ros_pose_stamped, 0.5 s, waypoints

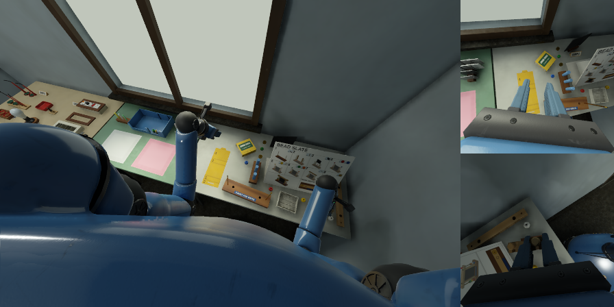R 367 -413 170, -20 -49 -85, -92 40 -1, 21. L 509 219 392, 54 -19 -82, -33 -94 0, 32. Base. Camera 94 19 974, 48 14 -87, 29 -96 0
right_pose: {position: {x: 0.3665, y: -0.4134, z: 0.1701}, orientation: {x: 0.527, y: -0.804, z: 0.155, w: 0.228}}
right_gripper: {position: 0.0213}
left_pose: {position: {x: 0.5095, y: 0.2188, z: 0.3923}, orientation: {x: 0.941, y: -0.159, z: 0.294, w: 0.049}}
left_gripper: {position: 0.0316}
base: {forward: 0.0000, left: 0.0000, turn_left: 0.000}

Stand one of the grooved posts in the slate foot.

right_pose: {position: {x: 0.3668, y: -0.4133, z: 0.1836}, orientation: {x: 0.527, y: -0.804, z: 0.155, w: 0.229}}
right_gripper: {position: 0.0000}
left_pose: {position: {x: 0.5094, y: 0.2189, z: 0.3923}, orientation: {x: 0.941, y: -0.159, z: 0.294, w: 0.049}}
base: {forward: 0.0000, left: 0.0001, turn_left: 0.000}
